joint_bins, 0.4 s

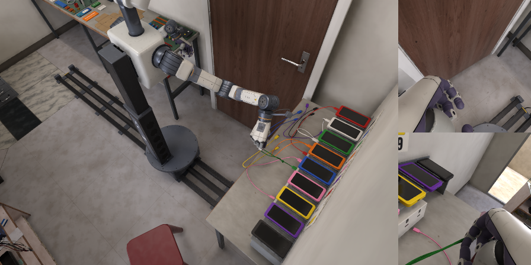R joints 40 29 77 89 -73 -91 63, 130 -773 1018, -3 -23 -97, -97 -22 9, 0, tips 18 42 106, 19 52 109, 7 44 65, -10 42 57, -22 41 52. L joints 15 27 -27 126 52 -96 54, 365 63 946, -51 -44 -74, -86 21 47, 14, tips 17 -26 106, 17 -67 108, 7 -43 74, -10 -40 66, -21 -39 60. Torso joints 768. Base. Camera -430 -1065 2104, 31 45 -84, 72 -69 -10

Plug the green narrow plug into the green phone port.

114 118 155 140 143 136 134 0 128 128 128 128 128 128 128 128 128 128 128 128 128 128 128 128 128 128 128 128 128 128 39 128 128 128 128 128 128 128 128 128 128 128 128 128 128 128 128 128 128 128
